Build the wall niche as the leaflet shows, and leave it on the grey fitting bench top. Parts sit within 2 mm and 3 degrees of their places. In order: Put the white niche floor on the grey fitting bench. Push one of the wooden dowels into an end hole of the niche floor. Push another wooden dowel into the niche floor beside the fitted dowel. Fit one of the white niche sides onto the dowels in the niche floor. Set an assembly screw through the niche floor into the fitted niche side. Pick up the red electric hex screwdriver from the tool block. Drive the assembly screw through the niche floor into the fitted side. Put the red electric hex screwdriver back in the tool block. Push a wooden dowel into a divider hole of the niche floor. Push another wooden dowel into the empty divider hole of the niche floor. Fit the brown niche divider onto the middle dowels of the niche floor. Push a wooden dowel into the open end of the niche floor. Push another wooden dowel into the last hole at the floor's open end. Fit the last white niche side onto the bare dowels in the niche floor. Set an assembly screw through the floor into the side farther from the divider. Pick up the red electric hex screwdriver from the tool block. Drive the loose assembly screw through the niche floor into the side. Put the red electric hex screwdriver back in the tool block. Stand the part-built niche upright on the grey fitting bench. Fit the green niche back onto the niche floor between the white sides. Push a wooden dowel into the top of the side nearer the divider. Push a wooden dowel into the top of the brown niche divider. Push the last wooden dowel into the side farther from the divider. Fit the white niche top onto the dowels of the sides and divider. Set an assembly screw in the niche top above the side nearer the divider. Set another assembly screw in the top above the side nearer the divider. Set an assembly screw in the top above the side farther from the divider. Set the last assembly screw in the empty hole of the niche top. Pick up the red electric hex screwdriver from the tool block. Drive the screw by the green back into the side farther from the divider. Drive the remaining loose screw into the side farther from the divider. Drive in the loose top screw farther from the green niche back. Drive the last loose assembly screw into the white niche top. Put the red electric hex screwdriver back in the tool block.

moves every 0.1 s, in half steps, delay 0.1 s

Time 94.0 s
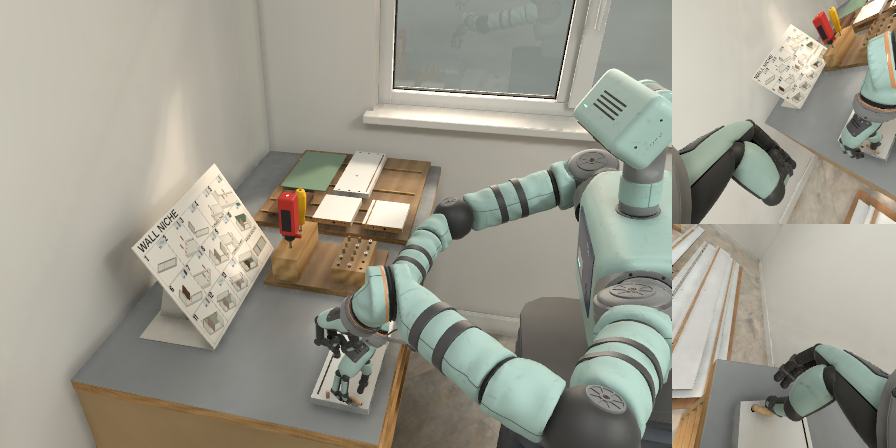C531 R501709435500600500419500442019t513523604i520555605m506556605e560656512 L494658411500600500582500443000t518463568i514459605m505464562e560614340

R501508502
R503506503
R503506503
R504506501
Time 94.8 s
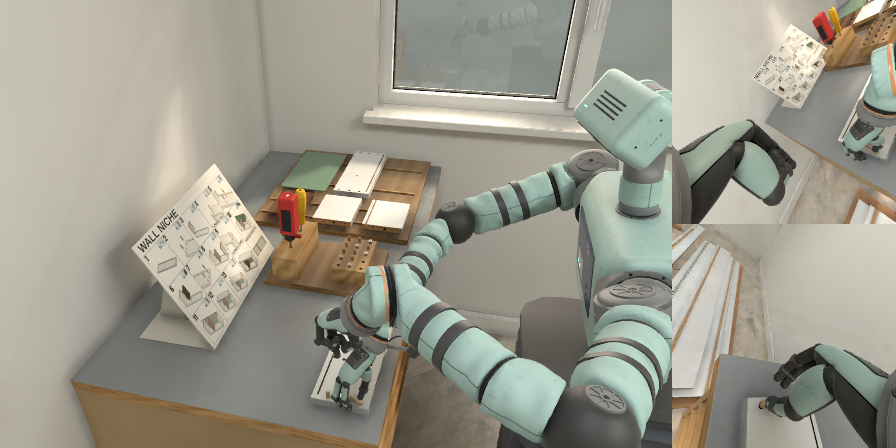C531 R501714435500600500419500442019t513523604i520555605m506556605e560658511 L494658411500600500582500443000t518463568i514459605m505464562e560614340

R504504501
hold
R504498501
Rt500499501e499492496
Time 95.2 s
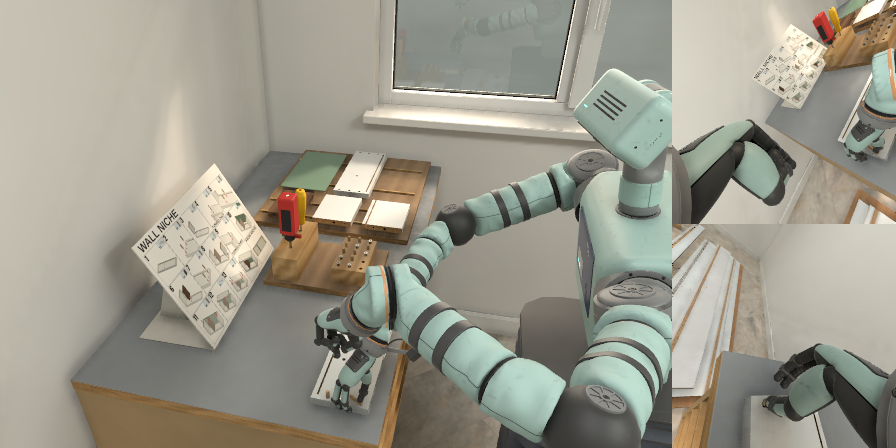C531 R501715435500600500419500442019t513523604i520555605m506556605e561659511 L494658411500600500582500443000t518463568i514459605m505464562e560614340

hold
hold
hold
Rt500501500
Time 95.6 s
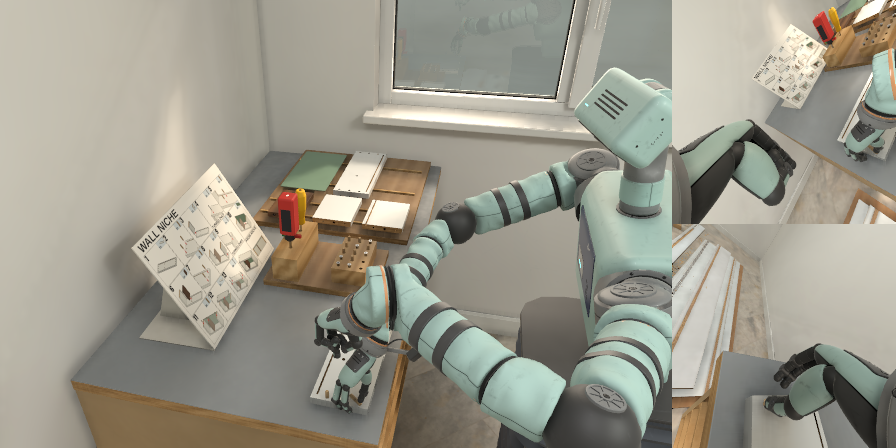C531 R501715435500600500419500442020t513522605i520555605m506556605e561658510 L494658411500600500582500443000t518463568i514459605m505464562e560614340

R501496502
R501488502
R504478501
R504472501
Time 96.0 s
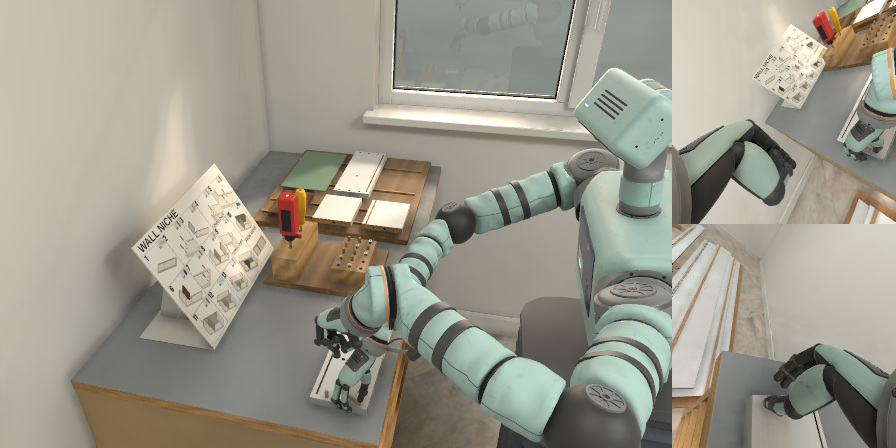C531 R501714436500600500419500442020t513523605i520555605m506556605e560657511 L494658411500600500582500443000t518463568i514459605m505464562e560614340

R502470501
R502472501
R504476501
R503484503
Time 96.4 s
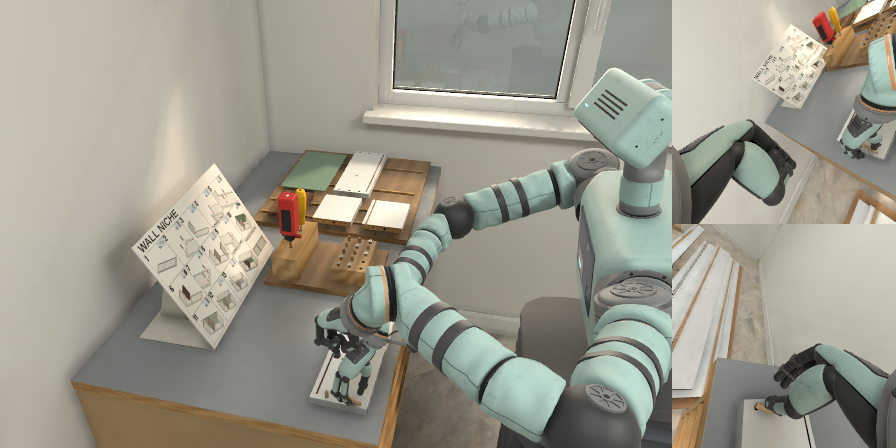C531 R501709435500600500419500442020t513523605i520555605m506556605e559655512 L494658411500600500582500443000t518463568i514459605m505464562e560614340

hold
hold
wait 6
R502502501
R502506501
